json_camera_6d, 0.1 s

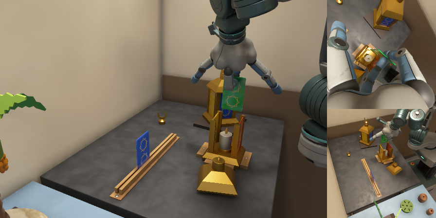R 194 -63 721, 21 65 73, 90 17 -41, 160, tips 0 -113 147, 19 0 158, 0 112 147, 8 0 142. Base. Camera 414, 1 -93 -36
{"arm": {"position": [0.194, -0.063, 0.721], "rotation": [0.387, -0.744, 0.545, 0.897, 0.167, -0.410], "gripper": 0.160, "thumb": [0.000, -0.113, 0.147], "index": [0.019, 0.000, 0.158], "middle": [0.000, 0.112, 0.147], "ring": [0.008, 0.000, 0.142]}, "base": [0.000, 0.000, 0.000]}

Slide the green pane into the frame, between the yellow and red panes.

{"arm": {"position": [0.193, -0.055, 0.724], "rotation": [0.386, -0.744, 0.545, 0.897, 0.166, -0.409], "gripper": 0.160, "thumb": [0.000, -0.113, 0.147], "index": [0.008, 0.000, 0.153], "middle": [0.000, 0.112, 0.147], "ring": [0.010, 0.000, 0.140]}, "base": [0.000, 0.000, 0.000]}
